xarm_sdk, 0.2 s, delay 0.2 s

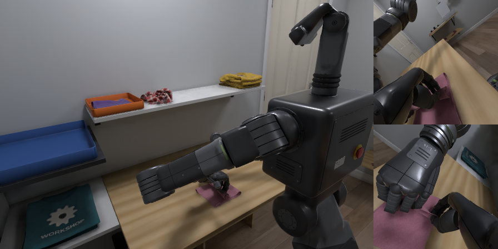R 441 71 829, -5 -17 -98, 1 99 -17, 0, tips 17 43 122, 21 57 125, 4 56 124, -13 53 121, -28 55 109. L 330 66 828, 2 -25 -97, -8 97 -25, 0, tips 15 -42 122, 21 -56 125, 4 -57 124, -13 -53 122, -28 -54 109. Base. Camera -305 628 1493, 81 -47 -35, -52 -85 -5
right.set_servo_cartesian([441.1, 70.9, 829.0, -170.2, -2.8, 178.8])
right.set_gripper_position(0)
right.move_thumb(16.9, 42.6, 122.0)
right.move_index(21.5, 56.8, 124.8)
right.move_middle(4.2, 56.2, 123.7)
right.move_ring(-12.6, 52.7, 121.4)
right.move_little(-27.9, 55.0, 109.4)
left.set_servo_cartesian([330.0, 66.1, 828.5, -165.7, 0.0, -175.3])
left.set_gripper_position(0)
left.move_thumb(15.1, -41.6, 122.0)
left.move_index(20.6, -56.1, 124.9)
left.move_middle(3.6, -57.0, 124.5)
left.move_ring(-12.9, -52.9, 121.7)
left.move_little(-27.7, -54.3, 109.4)
base.move(0.0, 0.0, 0.0)

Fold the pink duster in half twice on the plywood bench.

right.set_servo_cartesian([441.1, 69.2, 828.8, -170.2, -2.9, 178.8])
right.set_gripper_position(4)
right.move_thumb(16.9, 52.5, 118.0)
right.move_index(20.7, 49.6, 122.2)
right.move_middle(4.3, 54.0, 122.8)
right.move_ring(-12.6, 53.1, 121.5)
right.move_little(-27.9, 54.9, 109.4)
left.set_servo_cartesian([329.9, 64.2, 828.4, -165.7, 0.0, -175.3])
left.move_thumb(16.2, -51.7, 118.0)
left.move_index(20.6, -48.4, 122.0)
left.move_middle(3.8, -54.1, 123.2)
left.move_ring(-12.9, -52.5, 121.5)
base.move(0.1, 0.2, 0.0)
